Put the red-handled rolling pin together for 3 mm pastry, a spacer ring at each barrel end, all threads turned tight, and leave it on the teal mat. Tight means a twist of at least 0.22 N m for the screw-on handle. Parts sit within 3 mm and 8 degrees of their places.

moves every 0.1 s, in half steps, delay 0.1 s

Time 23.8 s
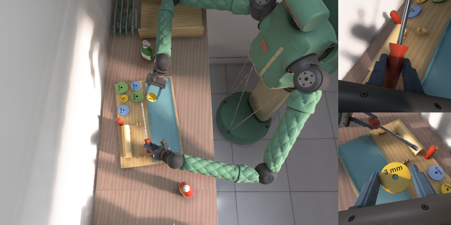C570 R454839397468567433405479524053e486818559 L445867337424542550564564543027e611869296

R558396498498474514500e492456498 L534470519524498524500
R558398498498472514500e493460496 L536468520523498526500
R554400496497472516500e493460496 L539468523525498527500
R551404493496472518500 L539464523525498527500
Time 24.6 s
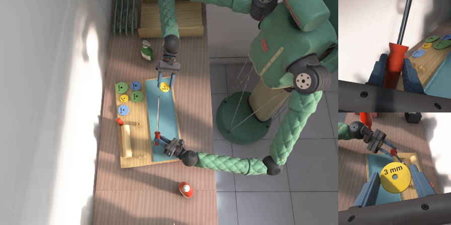C570 R475801394482559421410458489053e484800560 L459854344416494555539564566027e627893311

R508486494 L518478510513500513500
R506492496499498502500 L513486506510500509500
L508492502
L504494501
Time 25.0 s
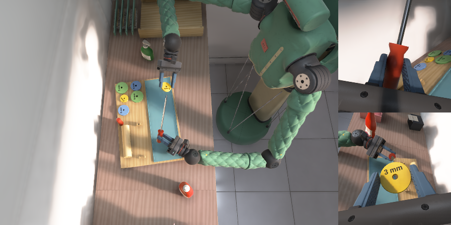C570 R476797392484557420412455485053e484799558 L463850346418480553532561572027e629901321

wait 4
R504498501
hold
hold
hold
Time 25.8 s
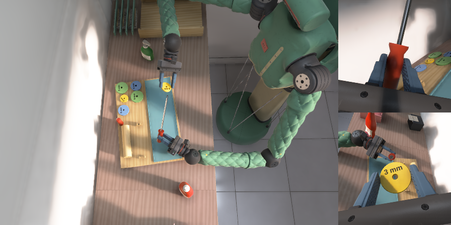C570 R477797392484557420412455485053e484799558 L463850346418480553532561573027e629901322

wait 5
R504496499496498499500
R506496496492496498500
R505496491485494495500
R507496485478490495500
R509496480473486493500
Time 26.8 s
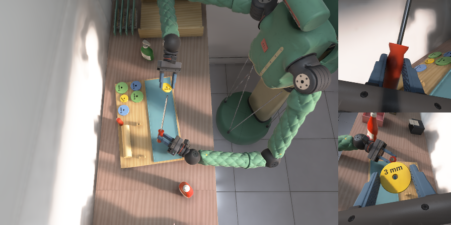C570 R477797391487553416412456485053e484802558 L463850346418480553532561573027e629901322

R509492478469484492500e505552497
R509492478467484491500
R509492478467484491500
R510496482473488493500
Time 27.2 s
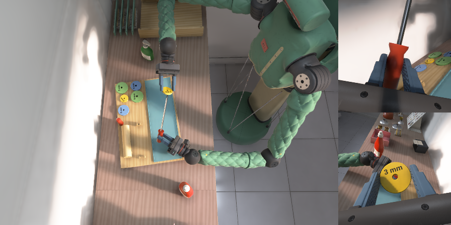C570 R478796387499535406411457485053e485811559 L463850346418480553532561573027e629901322

R506498487477490493500
R505500491487494496500
R504502493492496498500
R504504493
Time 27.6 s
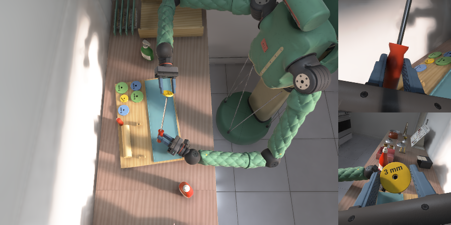C570 R479797384508520402410459485053e487821558 L463850346418480553532561573027e629901322

R502506494
R502508494
R501510496
R501508496
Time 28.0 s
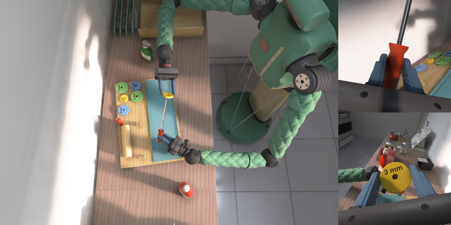C570 R479798382508518402410459485053e487823557 L463850346418480553532561573027e629901322

R501506496
R502506494
R502506494 L502496501502500501500
R502506494
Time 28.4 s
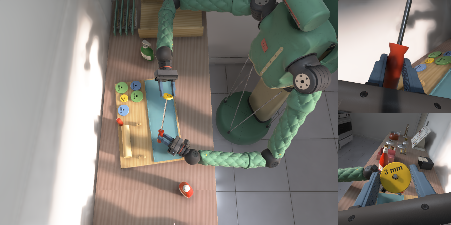C570 R478800381508518402410460485053e487824556 L463850346418480553532561572027e629901322

R502504494
R503502497
hold
hold
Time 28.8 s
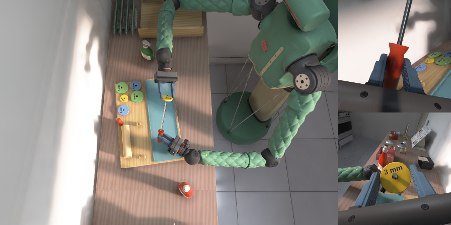C570 R478802380508518402410460485053e487825555 L463850346418480553532561573027e629901322

hold
R503502497503500499500
R501508490507498498500
R497522478509498497500
R491536468512500495500 L502496501
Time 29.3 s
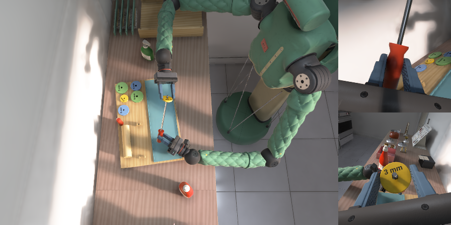C570 R478803379509520403410461483053e486825553 L463850346418479553532561573027e629901322

R488550460
R489556455
R488562454e497536451
R488560454
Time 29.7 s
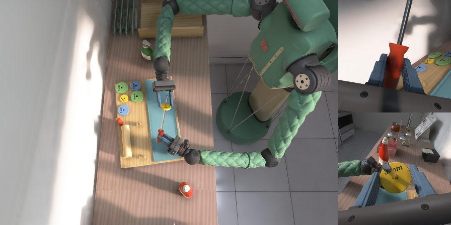C570 R475813371510525404409464481053e485828546 L463850346418479553532561573027e629901322

R488564454
R487562456
R487560456
R487562456
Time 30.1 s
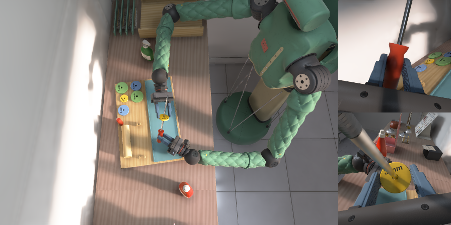C570 R472827361510525404409463481053e485835537 L463850346418479553532561573027e629901322

R490554459
R491542468
R494530479
R497518489
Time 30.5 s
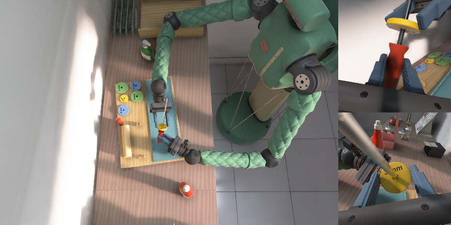C570 R469839352510525404409464481053e486842529 L463850346418479553532561573027e629901322

R500508494
R501504496500500500512
hold
hold
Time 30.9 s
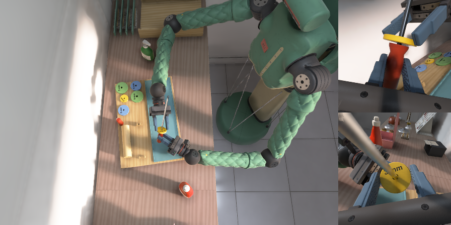C570 R468842349510525404409463481054e486844526 L463850346418479553532561573027e629901322

hold
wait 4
R503496505
hold
R503496505
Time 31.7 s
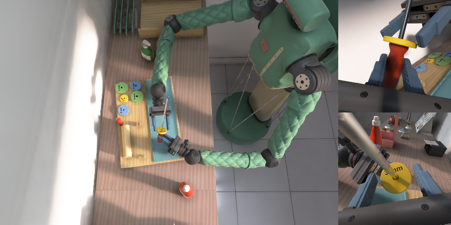C570 R468842349510525404409463481065e486844526 L463850346418479553532561573027e629901322

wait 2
R498500512
R491508522504502501500
R478524529510504501500
R465536522518508502500
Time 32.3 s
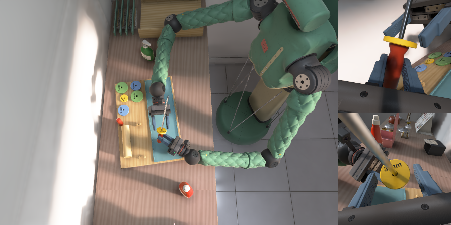C570 R467843351509526404409463481065e486844528 L463850346418479553532561573027e629901322

R451546509527512502500
R439544495532514504492e476446458
R428542489537514503500
R416538492537516503500
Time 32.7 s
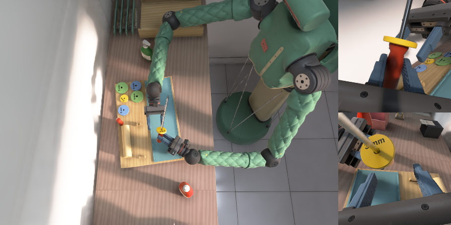C570 R457853353502542409408465482065e483836527 L463850346418479553532561573027e629901322

R406536503537516503500
R400532518536518505500
R395526531536518505500
R397524540536516505500
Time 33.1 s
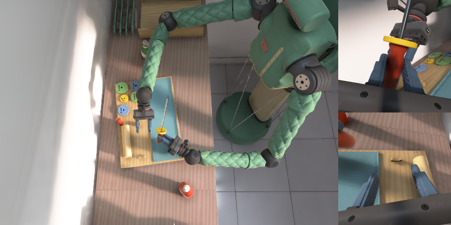C570 R437861353491564424407467483057e479825517 L463850346418479553532561573027e629901322

R416522538532514506500
R433520533528514505500
R458518518518510504500
R476514509512506502500
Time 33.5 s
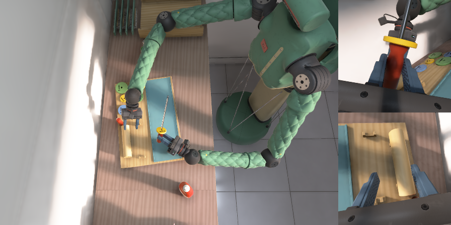C570 R419866360482579441406468486057e477817510 L463850346418479553532561573027e629901322

R490508505
hold
hold
hold
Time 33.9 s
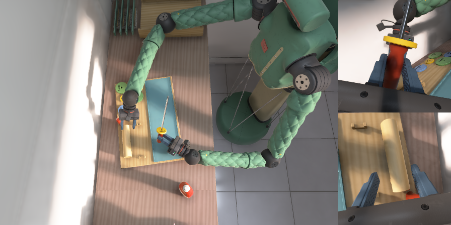C570 R415869361480582446406468487057e477816507 L463850346418479553532561573027e629901322

R501504496
R499514489
R495532482
R489542475
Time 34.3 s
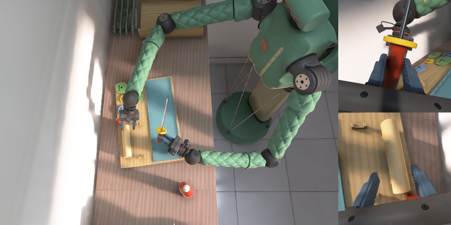C570 R415871359480582446406468486057e477817506 L463850346418479553532561573027e629901322

R488550473
R490550472
R490550474
R492544474
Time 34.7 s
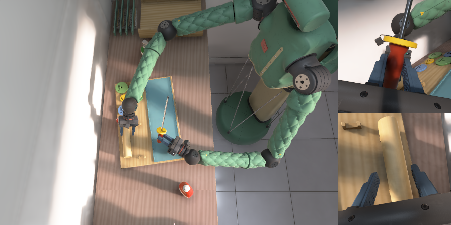C570 R412881353480582446406468486057e479822497 L463850346418479553532561573027e629901322

R492534480
R494524486
R497516491
R500512494
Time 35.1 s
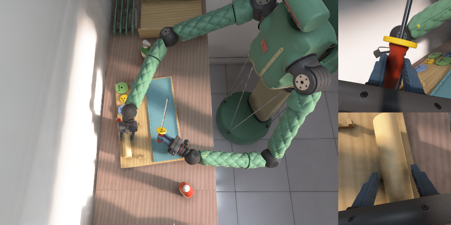C570 R410889349480582446406468487057e481826490 L463850346418479553532561573027e629901322

R499510496
R499506496
R501502498
hold
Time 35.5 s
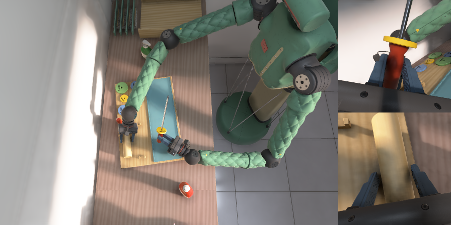C570 R410892347480582446406468486057e482828487 L463850346418479553532561573027e629901322

hold
R503496503500500500460
R503496503500500500460
R501496503500500500460
R501496503499500502460
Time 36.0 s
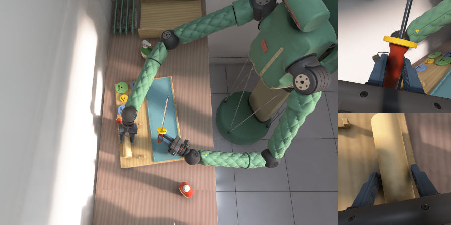C570 R409893346480582446406468486052e482828486 L463850346418479553532561573027e629901322

R503496503499500502490
R503496503500500500490
R503496505500500500490
hold
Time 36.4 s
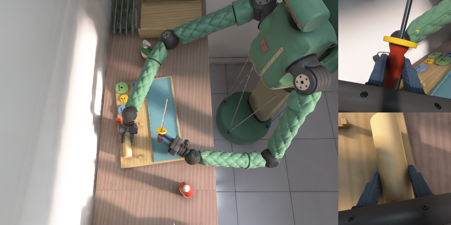C570 R409893346480582446406468486047e482828486 L463850346418479553532561573027e629901322

hold
R501496503
hold
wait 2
R503484505501502498500
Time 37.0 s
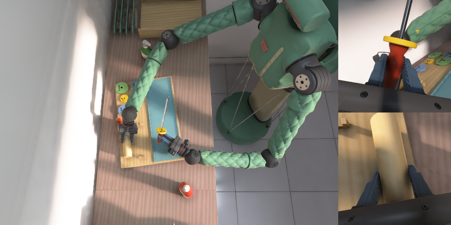C570 R409893346480582446406468486047e482828487 L463850346418479553532561573027e629901322

R502468507
R505438512500504494500
R509416518500506487500
R513394525500510479500
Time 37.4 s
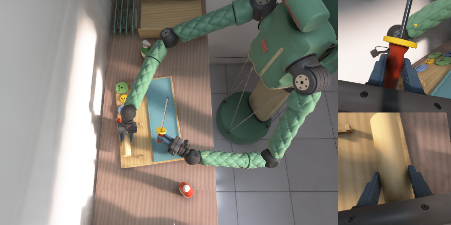C570 R410885347481583447405471489047e481825488 L463850346418479553532561573027e629901322

R517390533500512473500
R520382536502514467500
R525384540503516465500
R529388539505516466500
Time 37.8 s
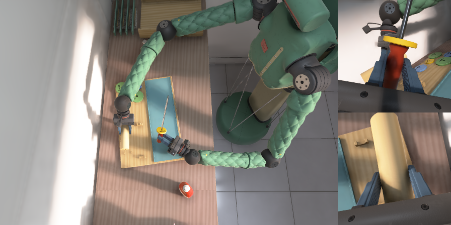C570 R413863353493586449400491497047e478815494 L463850346418479553532561573027e629901322

R533388542507516466500
R537390541506516468500e494450500
R540388545508516469500
R546392546507514471500
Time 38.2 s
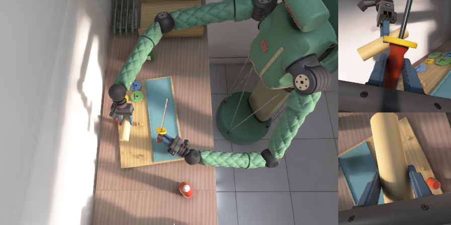C570 R419841361507588453401513510047e476804499 L463850346418479553532561573027e629901322

R550392548510516470500
R554396549510516470500
R558398548512516470500
R564404550512516470500
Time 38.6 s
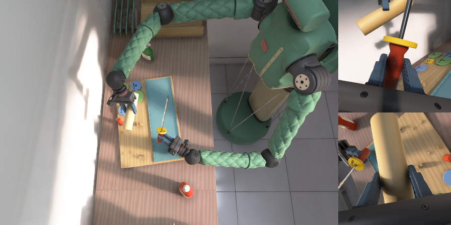C570 R430820371520588457408532522047e475795506 L463850346418479553532561573027e629901322

R568406549514516469500
R571408552516516469500
R578410552516516469500
R582418552518516470500
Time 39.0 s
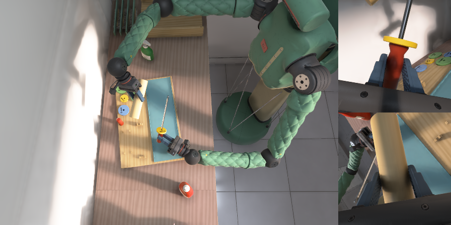C570 R444801380534587463420547537047e475787512 L463850346418479553532561573027e629901322

R583424550519516468500
R586432547521516469500
R585438544523516469500
R583448542524516470500e502480507
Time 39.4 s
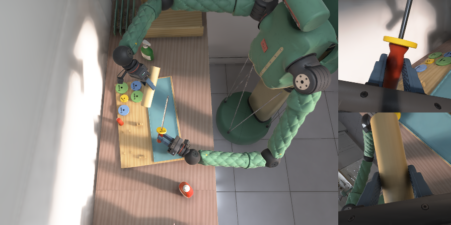C570 R461787390548583470436556553047e476781519 L463850346418479553532561573027e629901322

R579456536524516470500e502486507
R574464532526516471500e501490503
R567474528526514473500e499498496
R556484520525512474500e500500494
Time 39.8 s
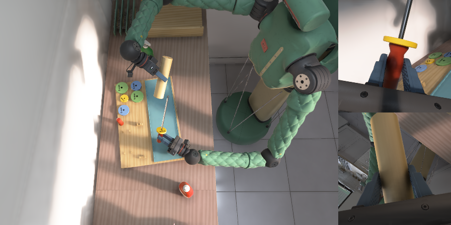C570 R474779396559577477452557567047e476777524 L463850346418479553532561573027e629901322

R542490514521510480500
R529496507515506486500
R518500502509504492500
R510502501
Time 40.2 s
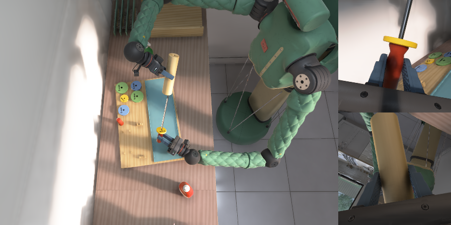C570 R484778399569570484466551579047e477776525 L463850346418479553532561573027e629901322

R506500502
R503498503501500498500
hold
R501496503500500500500
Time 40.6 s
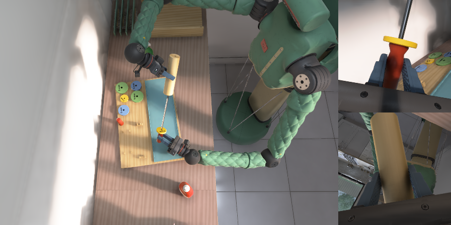C570 R484778399570570485467550580047e477776525 L463850346418479553532561573027e629901322

hold
hold
R503500499
R501504496
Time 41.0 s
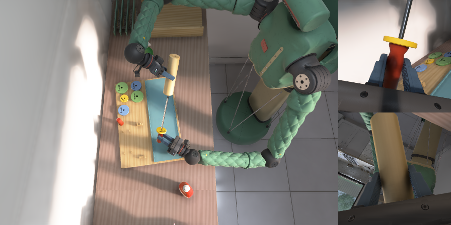C570 R484778399570570485467550580047e477776525 L463850346418479553532561573027e629901322

R502508494
R500506494
R500506494
R501506496
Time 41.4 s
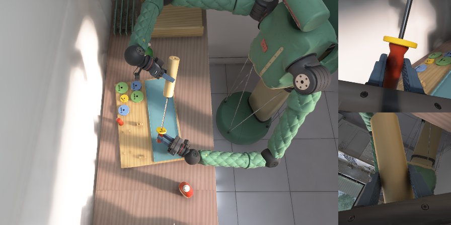C570 R484780397570570485467550580047e476777523 L463850346418479553532561573027e629901322

R501506498
R500502500
R502500501
hold
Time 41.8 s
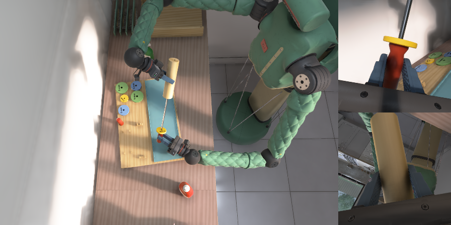C570 R484782396570570485467550580047e476778522 L463850346418479553532561573027e629901322

hold
hold
R499504497
R497514491
R494530479
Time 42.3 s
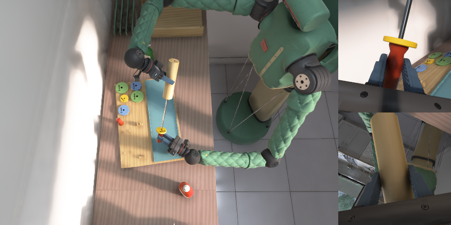C570 R483783395570570485467550580047e476778522 L463850346418479553532561573027e629901322

R491542470
R488554460
R486558458
R487562456
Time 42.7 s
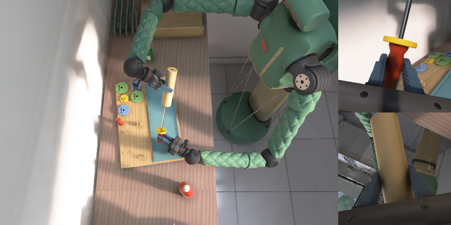C570 R481793387570570485467550580047e475782516 L463850346418479553532561573027e629901322

R487562456
R487562456499502502500
R487562456
R487562456
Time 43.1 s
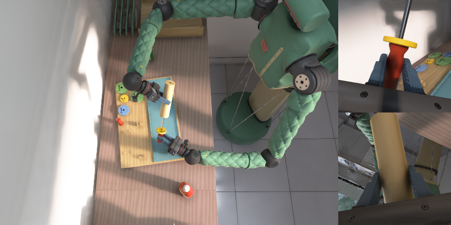C570 R477807378570570485467550580047e475788508 L463850346418479553532561573027e629901322

R487562456
R488554460
R490544467
R494530479
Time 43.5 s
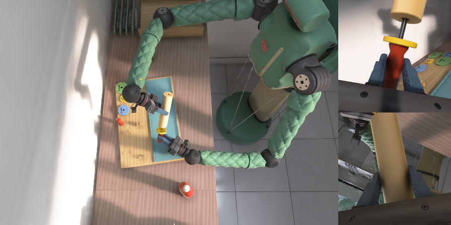C570 R474819368570570485467550580047e476794498 L463850346418479553532561573027e629901322

R497518489
R499508497
R500506500500500500517
hold
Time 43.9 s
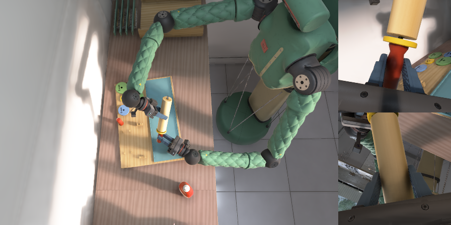C570 R473824365570570484467550580047e476797494 L463850346418479553532561573027e629901322

R502498501
hold
hold
hold
